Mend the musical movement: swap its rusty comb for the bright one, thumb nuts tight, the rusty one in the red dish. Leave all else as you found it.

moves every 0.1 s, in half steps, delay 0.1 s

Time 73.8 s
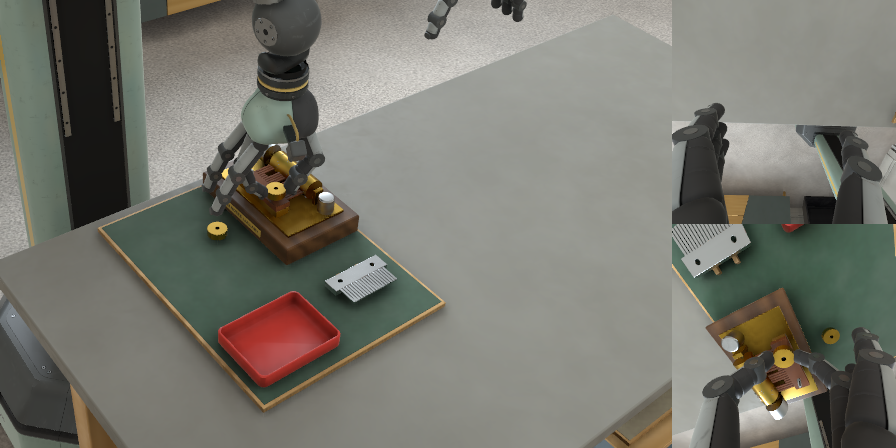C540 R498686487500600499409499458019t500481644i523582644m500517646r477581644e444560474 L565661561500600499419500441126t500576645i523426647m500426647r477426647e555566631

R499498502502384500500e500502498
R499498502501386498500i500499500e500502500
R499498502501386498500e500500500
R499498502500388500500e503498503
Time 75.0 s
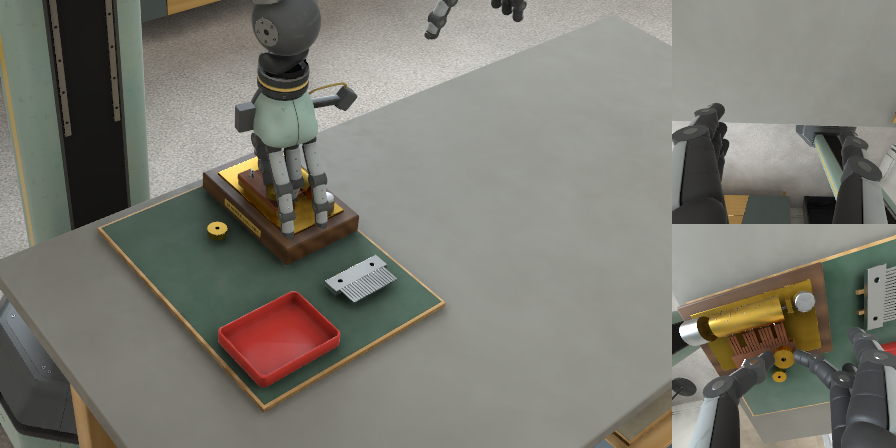C540 R498686487500600499547499412019t500481644i523578645m500517646r477578645e445558477 L565661561500600499419500441126t500576645i523426647m500426647r477426647e555565631

R499498502500510500500t500499500m500501500
R496498501500516500500
R496498501500524500500t500499500e496514484
R498500500500554500500t500499500m500501500e492530467
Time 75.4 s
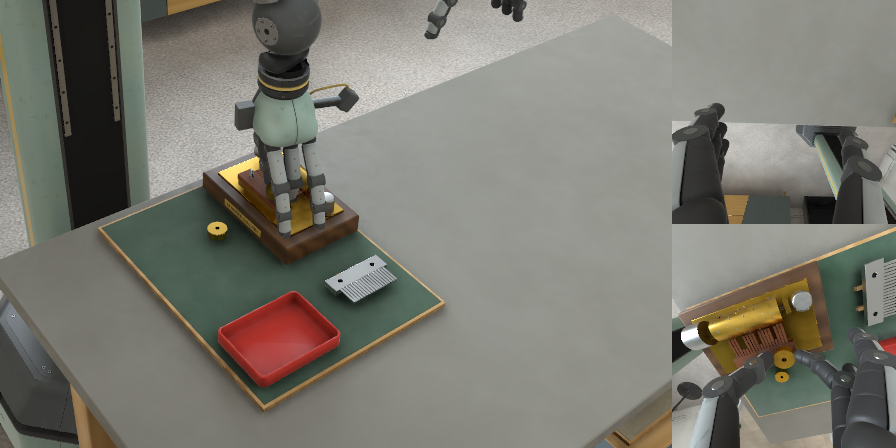C540 R498685487500600499541499409021t500480645i523578645m500519646r477578645e445558476 L565661561500600499419500441126t500576645i523426647m500426647r477426647e555565631

R498500499500592500500t500497500m500502500
R496500499500612500500t500496500m500504500
R496498501498618500500t500497500
R496498501498618500500t500498500i500508496r500508496
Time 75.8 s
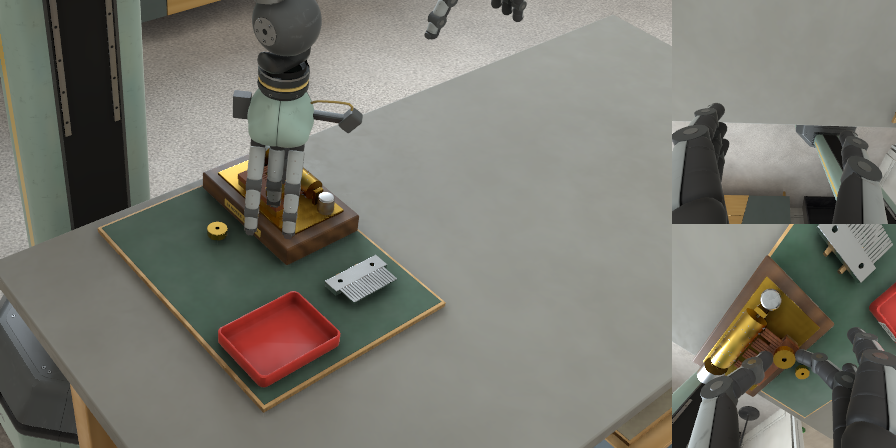C540 R498686487500600500482500402026t500478645i523578645m500521646r477578645e442565469 L565661561500600499419500441126t500576645i523426647m500426647r477426647e555565631

R498498500500616500500t500498500i500514492r500516491
R498500500500614500500i500514492r500517490
R498500500500614500500i500513491r500516490
R496498501500618500500i500510493r500511492e496530484
